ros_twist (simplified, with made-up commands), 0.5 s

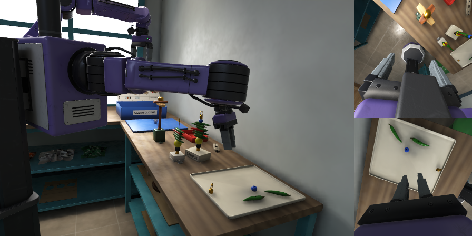R 463 -440 154, -1 -30 -96, -100 4 0, 26. L 522 92 444, 0 0 -100, 0 -100 0, 94. Base. Camera -279 -709 426, 80 56 -23, 58 -81 6

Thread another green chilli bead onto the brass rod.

right_twist: {linear: {x: 0.056, y: -0.230, z: -0.098}, angular: {x: -0.12, y: -0.02, z: 0.45}}
right_gripper: {position: 0.026}
left_twist: {linear: {x: 0.000, y: 0.000, z: 0.000}, angular: {x: 0.00, y: 0.00, z: 0.00}}
left_gripper: {position: 0.094}
cmd_vel: {linear: {x: 0.000, y: 0.000}, angular: {z: 0.000}}
